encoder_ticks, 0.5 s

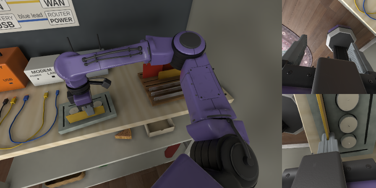R joints 116 37 72 102 -39 -102 22, 484 -121 56, 0 0 -100, 94 -34 0, 3. L joints 157 32 33 76 2 -120 59, 511 297 264, 0 0 -100, 0 -100 0, 94. Torso joints 629. Base. Head -42 46. Camera 110 -54 487, 52 -47 -72, -67 -74 0
3373,2471,2865,3212,1609,892,2300,3,3833,2410,2420,2913,2071,686,2725,94,629,0,0,2048,1570,2571

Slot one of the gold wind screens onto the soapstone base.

3370,2472,2866,3210,1611,894,2297,19,3833,2410,2420,2914,2071,686,2725,94,629,0,0,2048,1571,2571
